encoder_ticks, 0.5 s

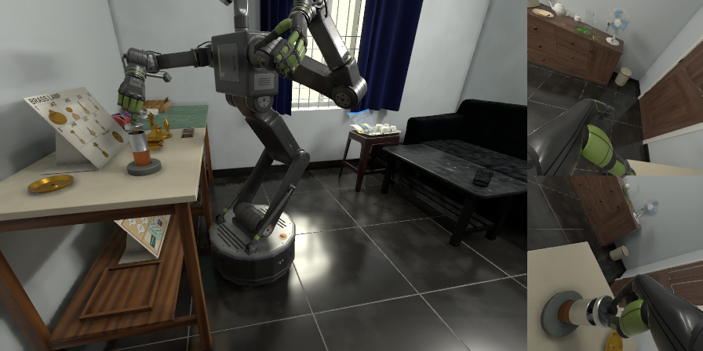R joints 83 21 -85 95 67 -54 -7, 517 59 968, 36 -7 -93, 19 98 0, 5, tips 14 33 124, 16 62 125, 7 45 64, -10 43 57, -22 42 52. L joints -40 56 103 141 83 -105 112, 253 462 1162, 75 -32 -57, -17 -94 30, 96, tips 15 12 123, 21 -106 124, 4 -106 125, -13 -107 122, -28 -104 102. Torso joints 415. Base. Camera 678 989 1142, -55 -72 -42, -79 62 -1
2995,2282,1084,3133,2807,1430,1968,5,14,33,124,16,62,125,7,45,64,-10,43,57,-22,42,52,1593,2680,3220,3657,2994,850,3321,96,15,12,123,21,-106,124,4,-106,125,-13,-107,122,-28,-104,102,415,0,0,2048

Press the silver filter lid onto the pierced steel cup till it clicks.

2982,2288,1078,3142,2791,1437,1974,0,16,39,122,17,57,124,7,45,64,-10,43,56,-22,42,52,1593,2680,3220,3657,2995,850,3321,96,15,12,123,21,-106,124,4,-106,125,-13,-107,122,-28,-104,102,415,0,0,2048
